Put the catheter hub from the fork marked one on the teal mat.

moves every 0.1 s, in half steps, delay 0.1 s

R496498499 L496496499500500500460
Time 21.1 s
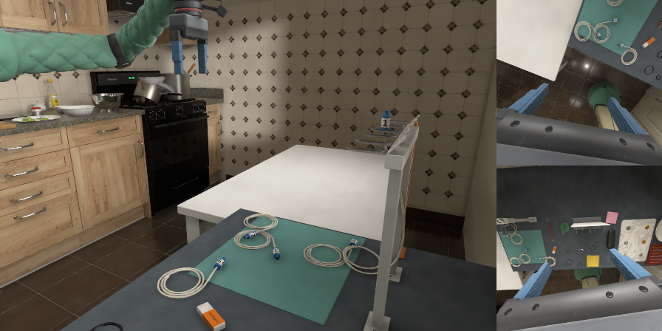C516 R494472297500600500466500406110e381436239 L464502466500600501466501406110e382482556

L513498486499500497460
L541500466498500495460
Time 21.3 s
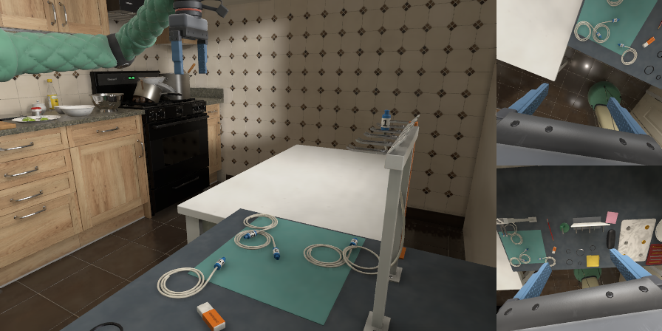C516 R494473297500600500466500406110e381436239 L464502466500600500466500406109e382482556

L562502449494502487460
R497498497 L575502437491504478460
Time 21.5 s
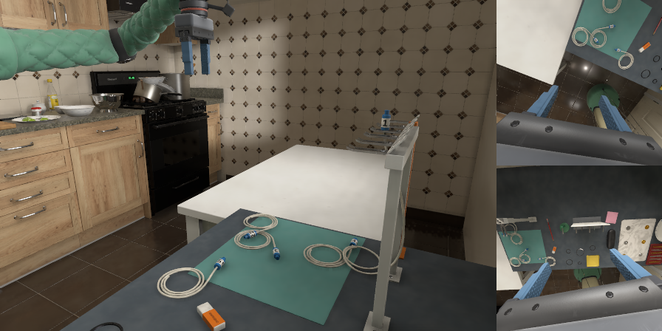C516 R494472297500600500466500406110e381436239 L470503461503600499466500406067e385478554

L579502436487506470500
L581500437486506468500
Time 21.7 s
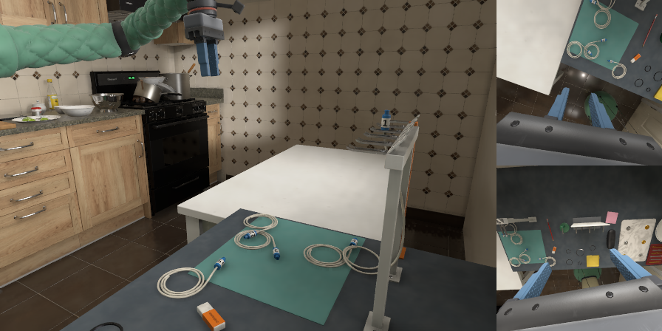C516 R494473297500600500466500406110e381436239 L479504454512599495464500407037e389473551

L580500441484506467500
R496496501 L581502437484506465500
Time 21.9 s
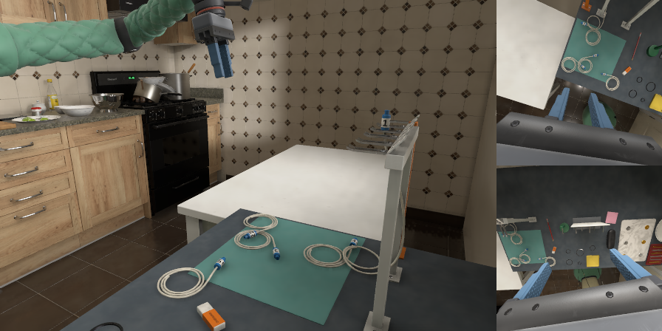C516 R494473297500600500466500406110e381436239 L488504448523597489462499408037e393470549

L581502437484506465500
L578500438484504467500e540478469
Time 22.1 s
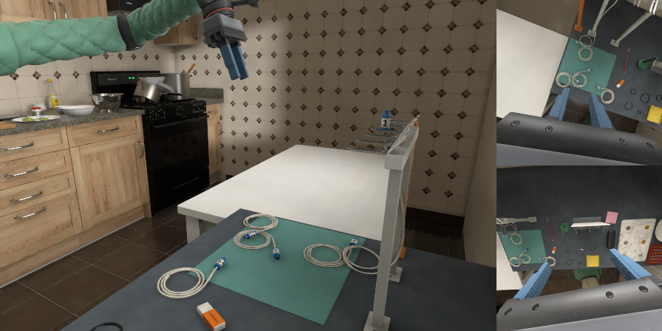C516 R494472297500600500466500406110e381436239 L498505441534592483460498409037e396468547

L578502438484504467500e540480469
L579500436484506465500e543482466
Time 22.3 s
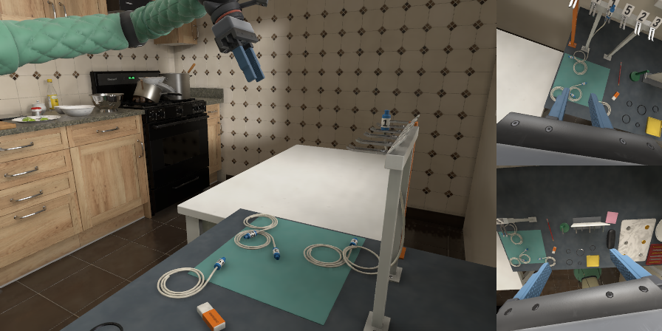C516 R494473297500600500466500406110e381436239 L507506434544587477458498409037e399466544

L578502438484506465500e544482464
L578502440484506465500
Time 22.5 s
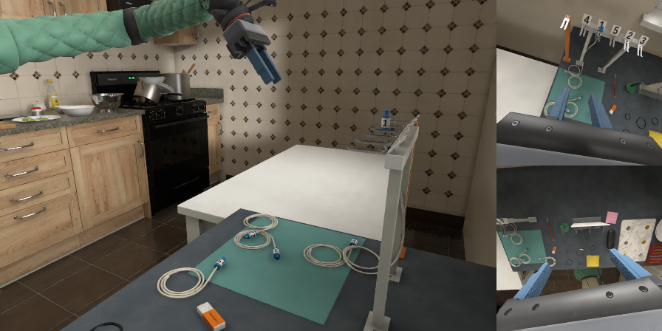C516 R494473297500600500466500406110e381436239 L516506427554579472456498410037e403464541

L578502438484506465500
R496496499 L578504440484506467500
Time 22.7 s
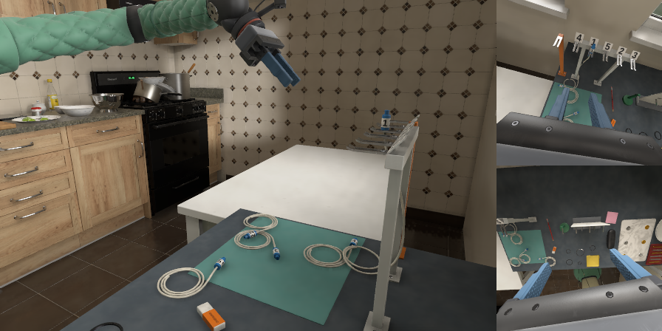C516 R494473297500600500466500406110e381436239 L525507420562570466454499411037e407463538

L577508442485506470500e557498450
L574510445488504473500e562498443
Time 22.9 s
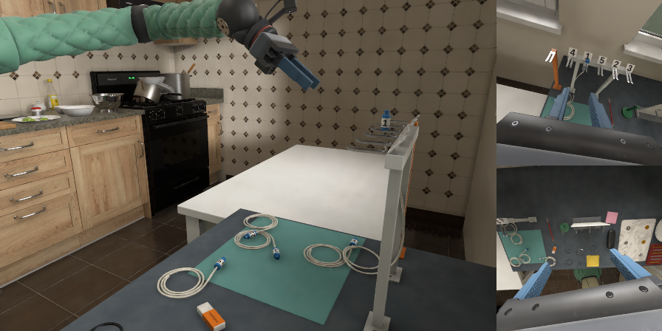C516 R494472297500600500466500406110e381436239 L534508414569561461451499413037e413463534

L566512451492502480500e560502442
L555518457495502490500e558504442
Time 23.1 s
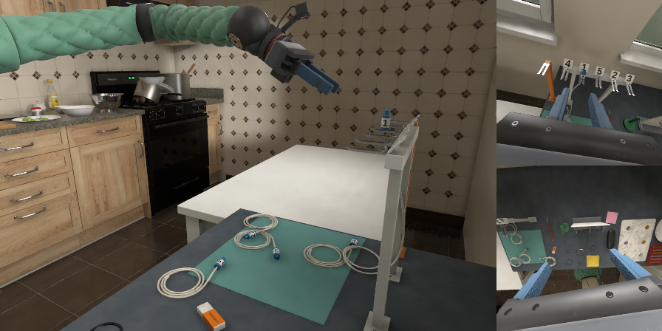C516 R494472297500600500466500406110e381436239 L542510408574553458450500413037e418462529

L537512472e543504455
Le527502471
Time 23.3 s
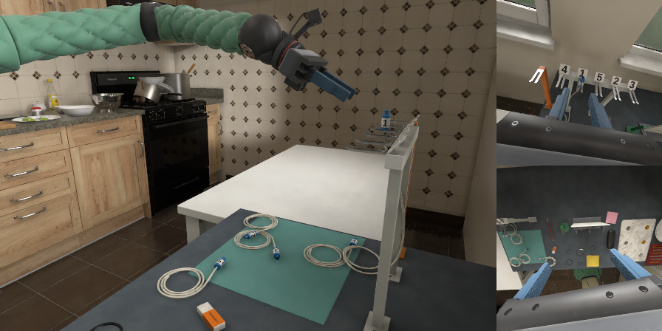C516 R494473297500600500466500406110e381436239 L548513404574551456449500414037e423463523

L498496499
hold
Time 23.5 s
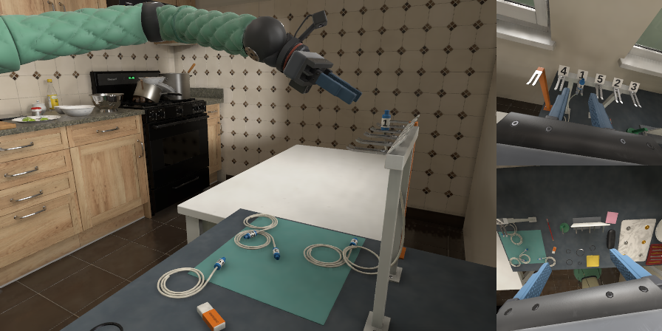C516 R494473297500600500466500406110e381435239 L549513403575550456450500414037e424463522

hold
hold
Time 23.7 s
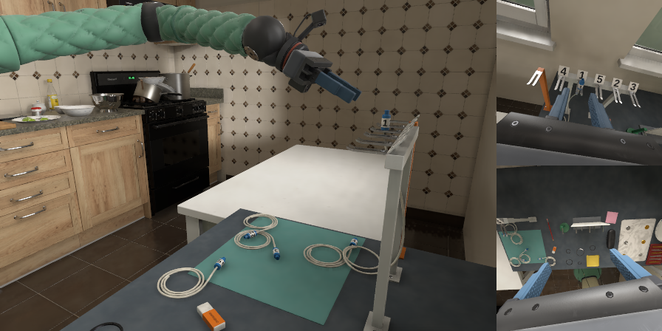C516 R494472297500600500466500406110e381435239 L549513403575550456450500414037e425463522

L497498497
L495496496
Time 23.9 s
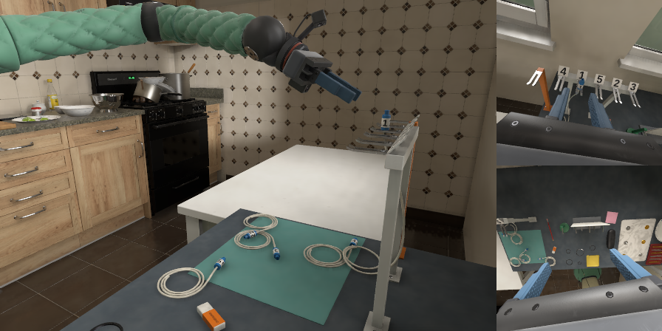C516 R494472297500600500466500406110e381435239 L549513403575550456450500414037e425463522

L494494498
hold
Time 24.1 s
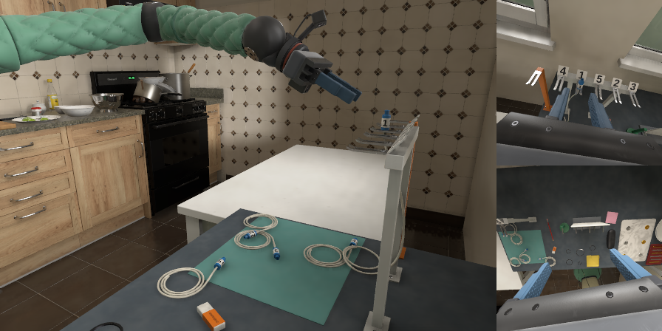C516 R494473297500600500466500406110e381436239 L549513403575550456450500414037e425463522

hold
hold
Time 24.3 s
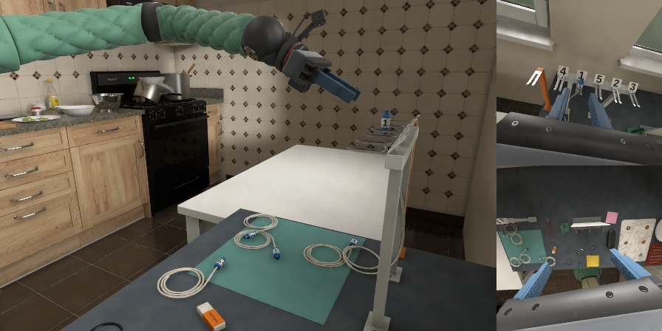C516 R494472297500600500466500406110e381435239 L549513403575550456450500414037e425463522

L511508487
L527522477
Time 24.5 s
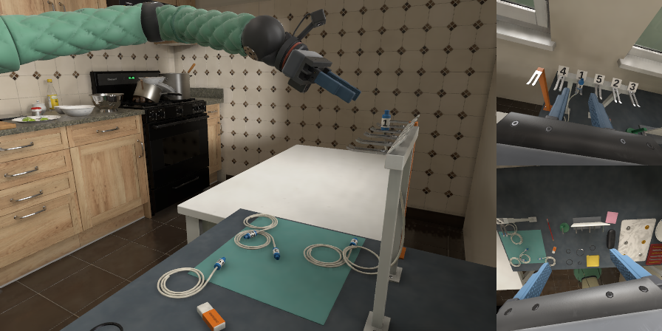C516 R494472297500600500466500406110e381435239 L549513403575550456450500414037e425463522

L533528471
L534528474e543506447
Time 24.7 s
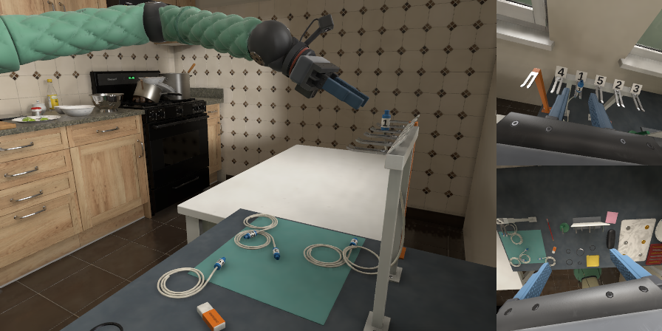C516 R494472297500600500466500406110e381435239 L553516400575550457450500414037e428463519

L531522477e541506448
L526518479e538508452
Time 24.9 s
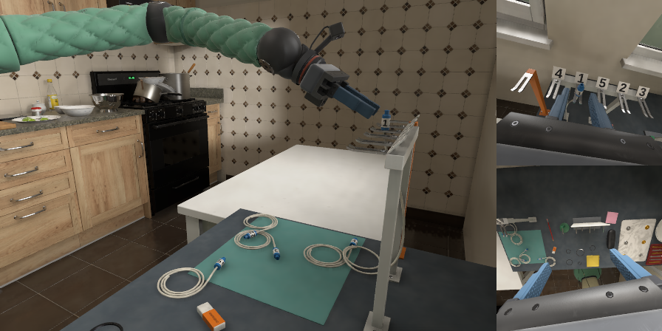C516 R494473297500600500466500406110e381436239 L558520397575550457450500414037e431464515

L518510485499498497500e530510462
L512508489
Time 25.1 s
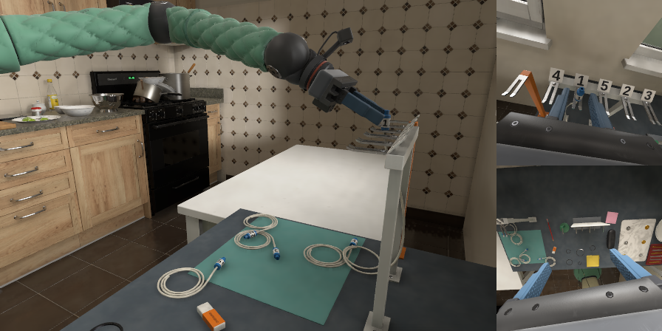C516 R494473297500600500466500406110e381435239 L561522395575550456450500414037e434464511

L504502493500500500500
hold
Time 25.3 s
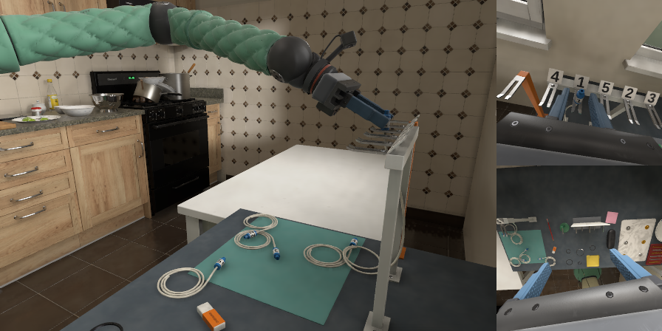C516 R494472297500600500466500406110e381435239 L562523394575550457450500413037e435465510

hold
hold
hold
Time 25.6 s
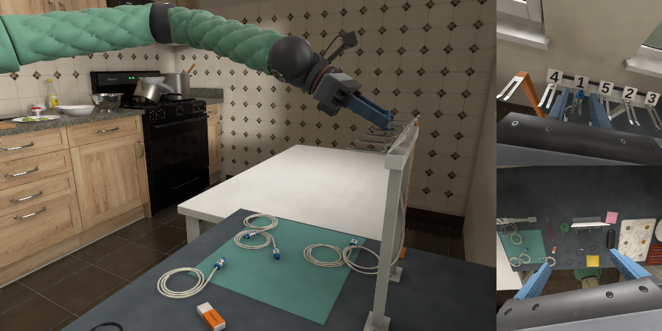C516 R494472297500600500466500406110e381435239 L562523394575550457450500413037e435465509

hold
hold
L496496501
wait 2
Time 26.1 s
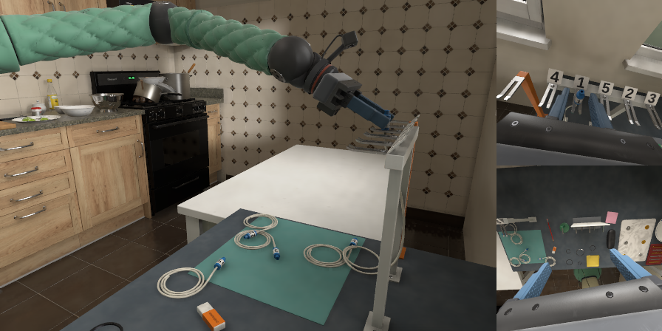C516 R494472297500600500466500406110e381435239 L562523394575550457450500413037e435465509

hold
L496496499500500500463
hold
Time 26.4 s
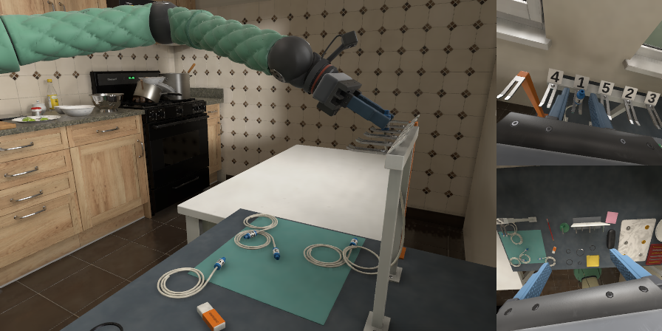C516 R494472297500600500466500406110e381435239 L562523394575550457450500413037e435465509

hold
hold
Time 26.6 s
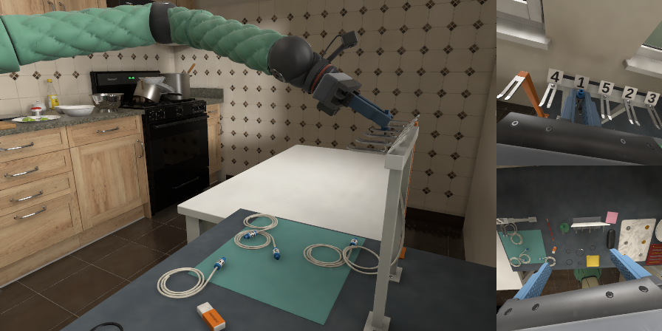C516 R494472297500600500466500406110e381435239 L562523394575550457450500413013e435465509

hold
hold
L496490499
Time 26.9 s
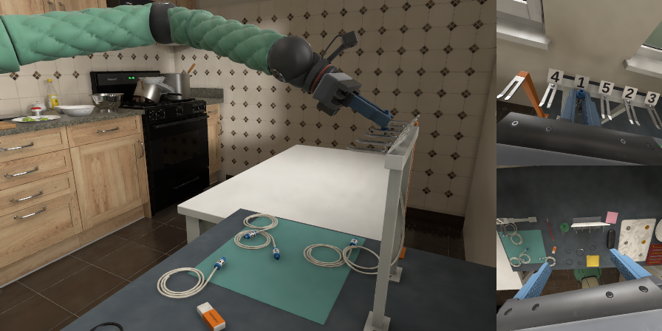C516 R494472297500600500466500406110e381435239 L562523395575550457450500413013e435465509

L496480499
L486476504
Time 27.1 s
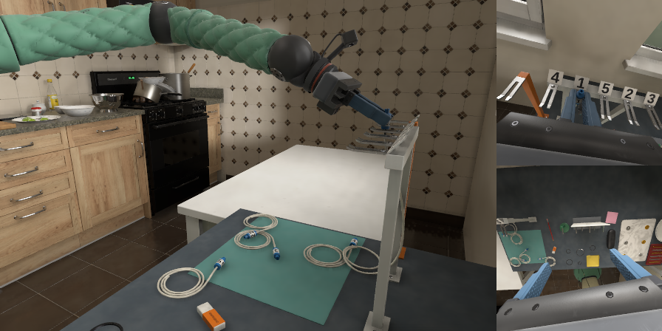C516 R494472297500600500466500406110e381435239 L562522395575550457450500413013e435465509

L470480513
L456486523
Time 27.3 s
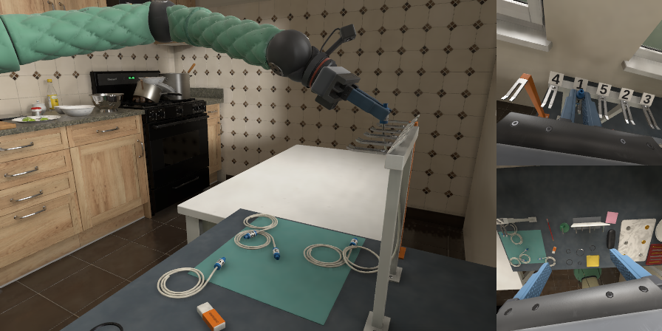C516 R494473297500600500466500406110e381435239 L560520395575550457450500413013e434464510

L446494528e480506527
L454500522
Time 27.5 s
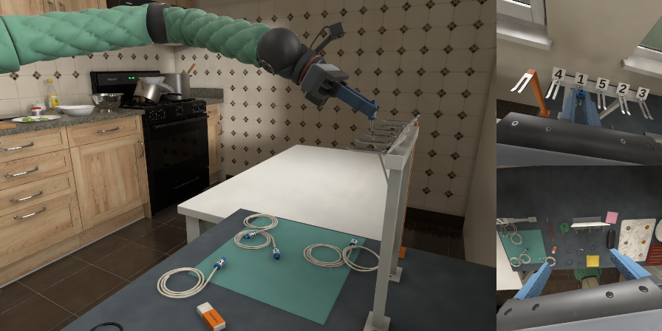C516 R494472297500600500466500406110e381435239 L555519399575550457450500413013e431465515

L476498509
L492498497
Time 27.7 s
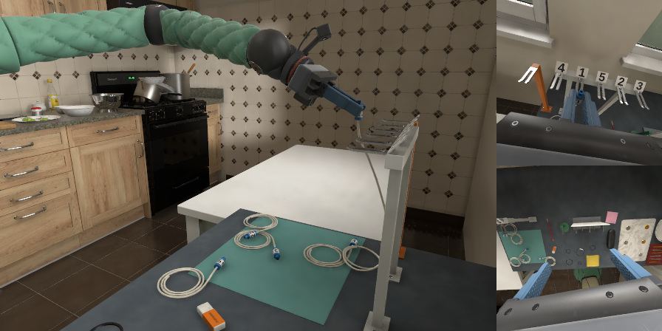C516 R494472297500600500466500406110e381435239 L551519401575550457450500413013e428465519

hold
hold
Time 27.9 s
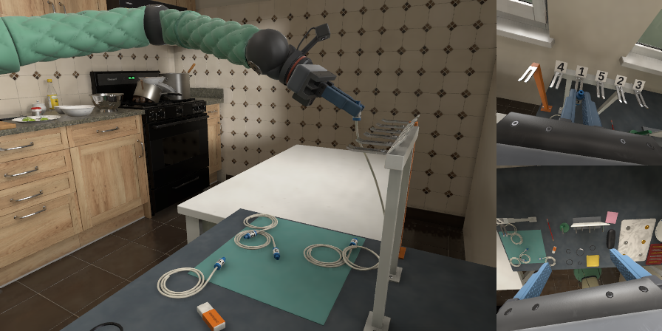C516 R494472297500600500466500406110e381436239 L551519401575550457450500413013e428465519

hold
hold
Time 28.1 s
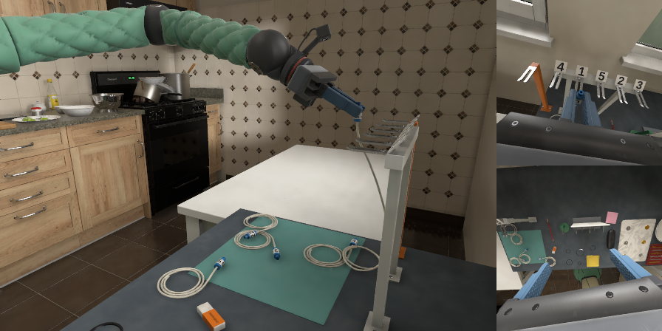C516 R494473297500600500466500406110e381436239 L551519400575550457450500413013e428465519

hold
hold
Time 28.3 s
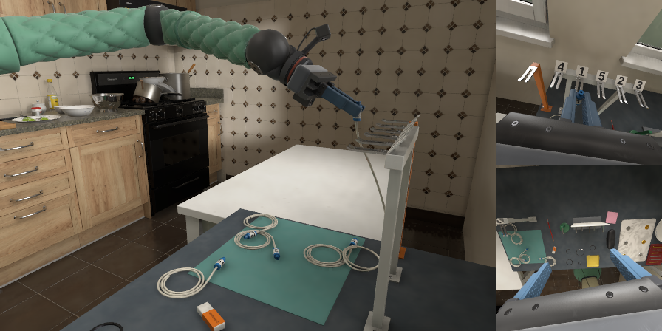C516 R494472297500600500466500406110e381436239 L551519401575550457450500413013e427465519

hold
hold
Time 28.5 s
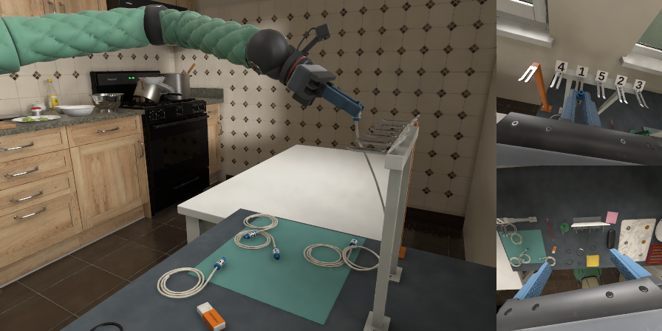C516 R494472297500600500466500406110e381436239 L551519401575550457450500413013e427465519

L498496499
L496496501
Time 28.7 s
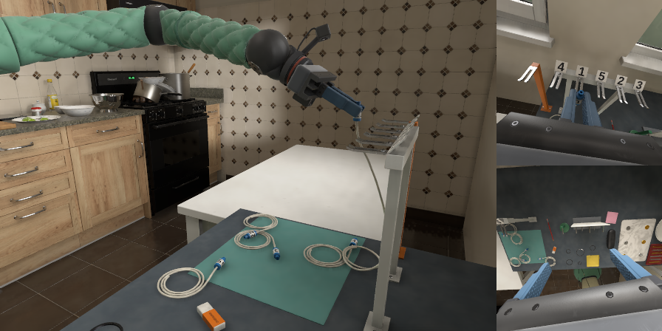C516 R494473297500600500466500406110e381436239 L551519401575550457450500413013e428465519

L475506506504502499500
L451518515508506501500
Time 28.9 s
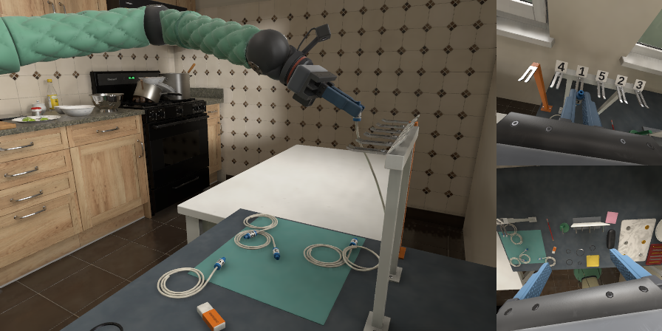C516 R494473297500600500466500406110e381436239 L551519401575550457450500414013e427465519

L445526513514512503500
L451528507520518505500e500502500
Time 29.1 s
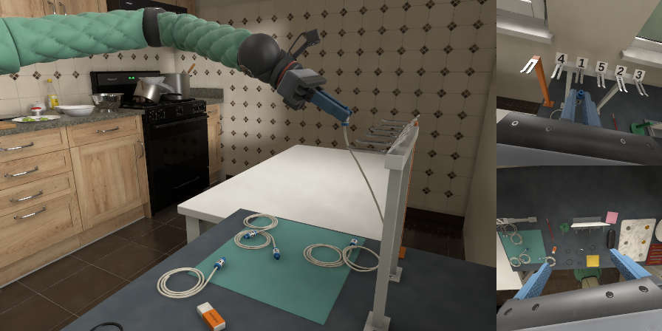C516 R494473297500600500466500406110e381436239 L545522403573552456447504415013e425467523

L462528500525522507500e510504491
L468530495527524507500e512506489
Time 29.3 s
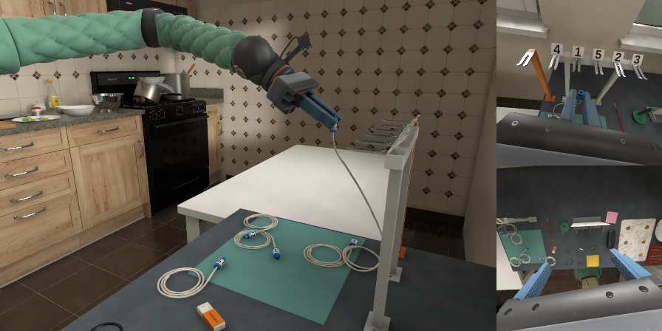C516 R494472297500600500466500406110e381436239 L540526404569557456441509420013e423467524

L470528494528524505500
L470528494526522505500e517498481
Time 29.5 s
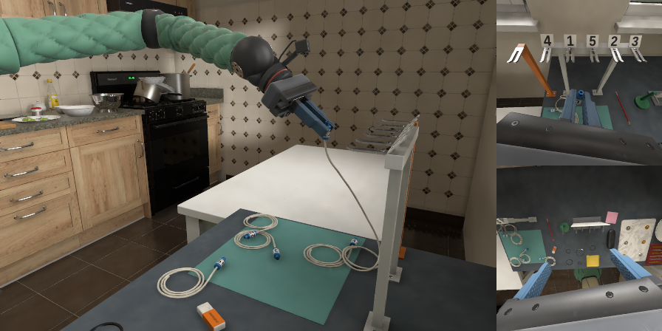C516 R494472297500600500466500406110e381436239 L537530403564563456434516427013e423467525

L470526494526522505500e519508481
L472528495525522507500e523506476
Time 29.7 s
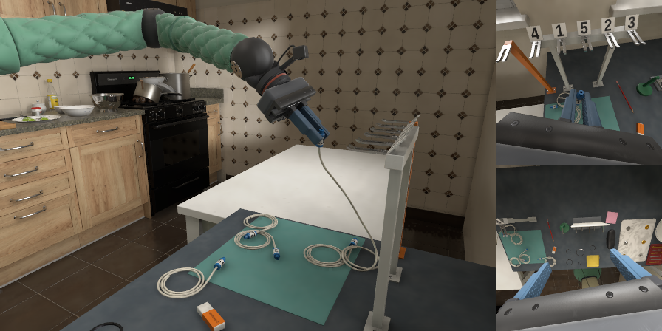C516 R494473297500600500466500406110e381436239 L534533403559569457427522435013e424467524

L475530493527524507500
L475528493528522505500
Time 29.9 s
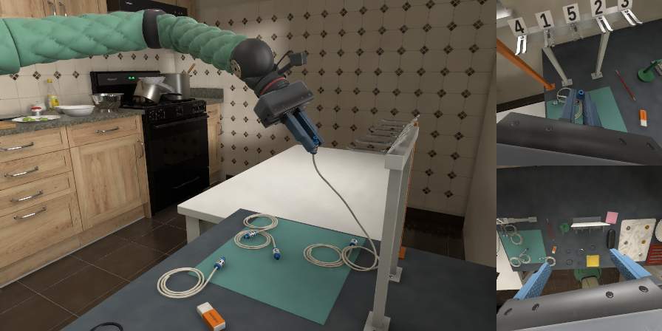C516 R494472297500600500466500406110e381436239 L532537402553574459421526444013e424468523

L475530493528522505500
L475532492528522505500
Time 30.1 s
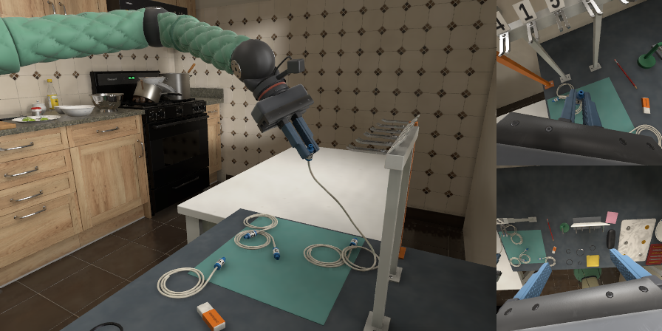C516 R494472297500600500466500406110e381436239 L529540402549579463416530454013e426467521

L477532492528522505500
L479532495528524505500
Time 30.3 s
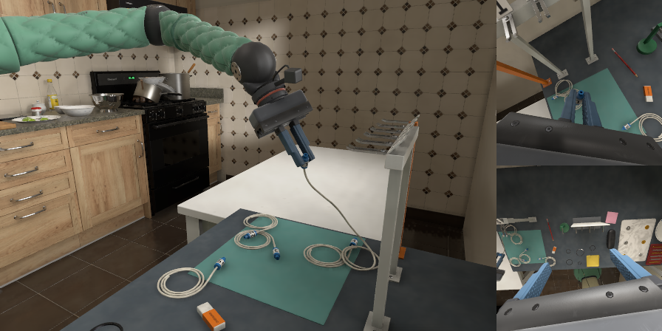C516 R494473297500600500466500406110e381436239 L527544401544584467412532465013e428466519

L479532495525524507500e531516466
L481532494525522507500e534520461
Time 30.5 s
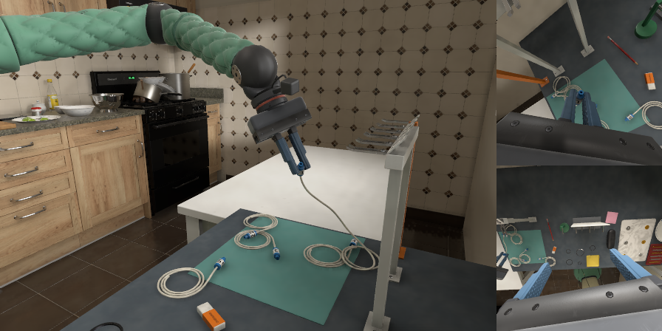C516 R494472297500600500466500406110e381436239 L525548401539588472409534477013e430465516

L481532494528522505500
L482530492528522505500
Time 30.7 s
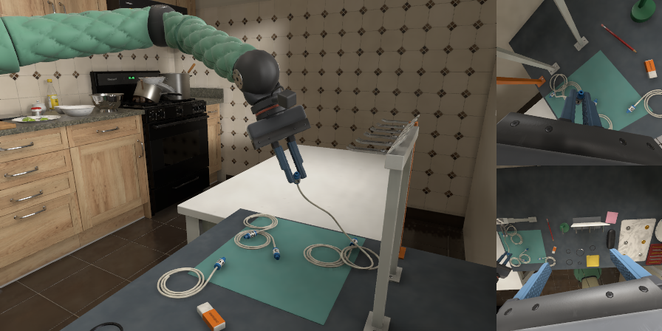C516 R494472297500600500466500406110e381435239 L523552400535591478406533488013e432467514

L482532492528522505500
L484534492526522505500
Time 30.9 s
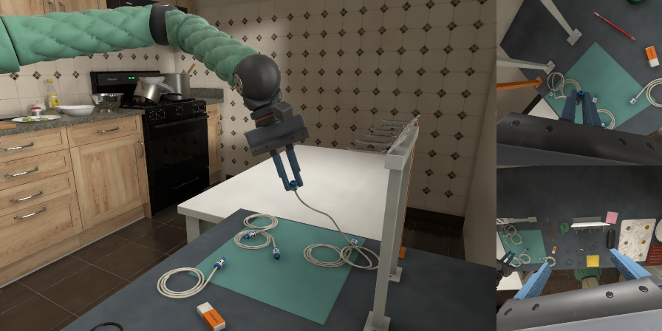C516 R494473297500600500466500406110e381435239 L521556399531594485405532500013e435466510

L485534495526522505500
L484534497528522505500e533522454
